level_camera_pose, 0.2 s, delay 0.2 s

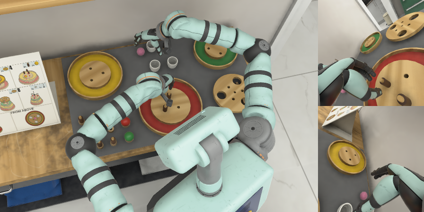R 13 1053 765, 0 100 0, -90 0 43, 81, tips 13 -10 103, 18 89 104, 3 90 105. L 84 1130 629, 6 100 0, -48 3 -88, 27, tips 12 -20 104, 20 -60 106, 5 -59 105. Base. Camera 1226, 4 89 45, 100 -5 0
R503763441500600500410500543081t500500500i500500500m500500500 L521783407506600500452503412027t500500500i500500500m500500500 B500500500

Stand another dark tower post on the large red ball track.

L500779401503600500449501414029t501502500i500499500
